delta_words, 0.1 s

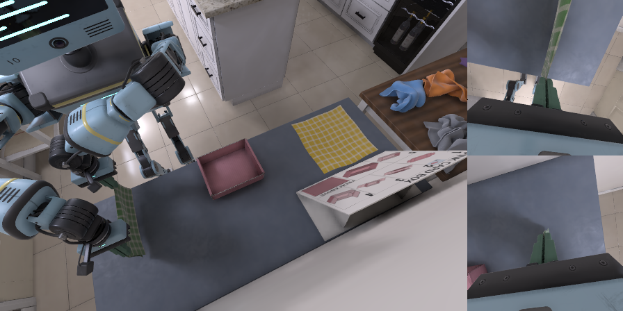R -361 669 31, 12 95 -28, -92 -1 -40, 2. L -454 671 241, 4 100 -8, -92 0 -40, 2. Base. Camera 819, -5 89 45, 100 6 0

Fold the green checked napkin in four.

R right 2 down 2 away 1 tipaway 0 close 1 L right 2 down 2 away 1 close 2 B500500500
